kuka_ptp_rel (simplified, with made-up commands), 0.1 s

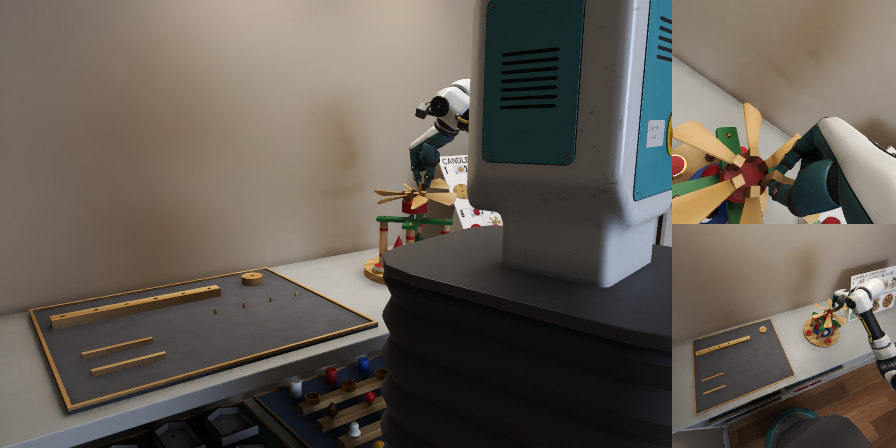R joints 28 45 102 36 -88 18, 519 -470 1046, 2 -2 -100, 98 -21 2, 1, tips 15 35 125, 16 58 126, 7 44 67, -10 42 59, -21 41 54. Torso joints 377. Base. Camera -247 580 1205, 70 -69 -20, -70 -71 0

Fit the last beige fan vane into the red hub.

PTP_REL {A1 -0.94, A2 -0.37, A3 1.10, A4 -1.84, A5 0.32, A6 1.21}
GRIP(0.5)
